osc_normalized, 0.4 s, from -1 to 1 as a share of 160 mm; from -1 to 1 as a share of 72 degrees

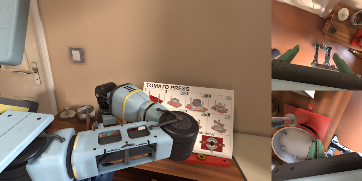R 393 -320 64, 1 0 -100, -90 -43 -1, 3. L 388 191 351, 0 0 -100, 0 -100 0, 110. Base. Camera -105 -489 484, 93 10 -36, 12 -99 4

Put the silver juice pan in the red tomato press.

[-0.035, 0.000, -0.082, 0.009, 0.001, 0.001, 1.00, 0.000, 0.000, 0.000, 0.000, 0.000, 0.000, -1.00, 0.000, 0.000, 0.000]
